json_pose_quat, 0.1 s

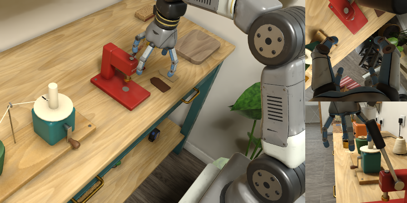R -100 -414 1096, -1 -7 -100, -4 100 -7, 107, tips 0 -61 123, 60 0 123, 0 60 123, -60 0 123. Camera 501 -93 1618, -64 -31 -70, -59 78 20
{"arm": {"position": [-0.100, -0.414, 1.096], "rotation": [0.004, 0.021, -0.999, 0.036], "gripper": 0.107, "thumb": [0.000, -0.061, 0.123], "index": [0.060, 0.000, 0.123], "middle": [0.000, 0.060, 0.123], "ring": [-0.060, 0.000, 0.123]}}

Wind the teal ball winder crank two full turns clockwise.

{"arm": {"position": [-0.070, -0.415, 1.076], "rotation": [0.007, 0.055, -0.993, 0.102], "gripper": 0.092, "thumb": [0.000, -0.055, 0.123], "index": [0.049, 0.000, 0.123], "middle": [0.000, 0.049, 0.123], "ring": [-0.049, 0.000, 0.123]}}
